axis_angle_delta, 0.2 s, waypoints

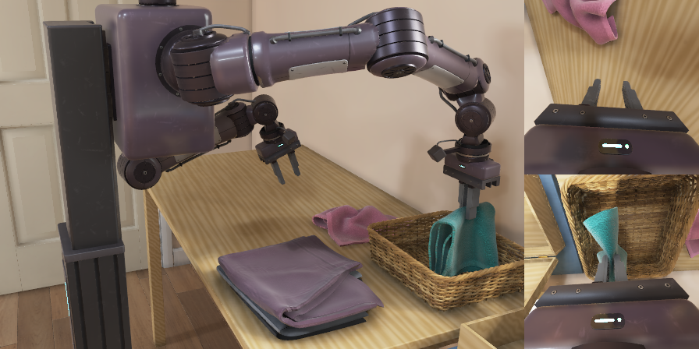R 627 -279 177, 7 0 -100, 0 100 0, 9. L 451 210 125, 37 0 -93, -93 0 -37, 40. Base. Camera -202 -1073 623, 38 86 -33, 91 -40 1

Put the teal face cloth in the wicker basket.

right position: 0.0 0.0 0.0; rotation: 0.84 -0.40 -0.36 0.3; gripper: 0.6
left position: 0.0 0.0 0.0; rotation: -0.06 1.00 0.05 0.4
base: 0.0 0.0 0.0
